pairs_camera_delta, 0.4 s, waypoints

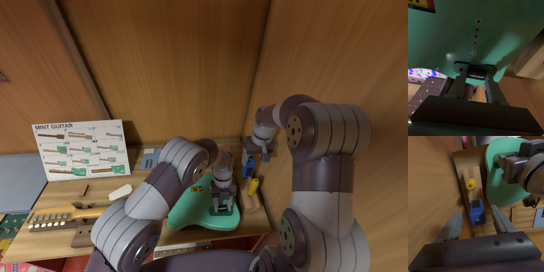R 197 99 694, 0 71 71, -99 7 -7, 66. L 76 290 714, 3 92 39, 100 -6 7, 43. Base. Camera 809, 0 -72 -70

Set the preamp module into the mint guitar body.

R: position x=+0 y=+0 z=+0 rotation rx=+0.0 ry=+0.0 rz=+0.0 | L: position x=+0 y=+2 z=+2 rotation rx=-0.1 ry=-0.4 rz=-0.3 grip=-8 | base forward=+0 left=+0 turn_left=+0.0
